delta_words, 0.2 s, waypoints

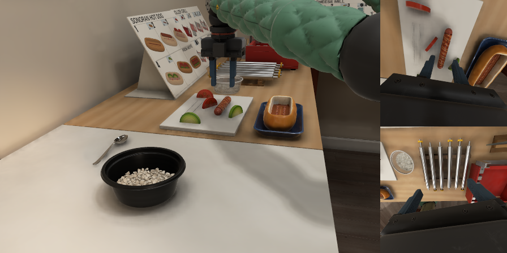R 208 55 1306, 0 100 0, 9 0 100, 110. L 85 230 884, 1 100 0, 94 -1 -34, 42. Camera 323, -1 38 92, 100 3 0

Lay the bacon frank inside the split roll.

R right 0 tipaway 0 L down 12
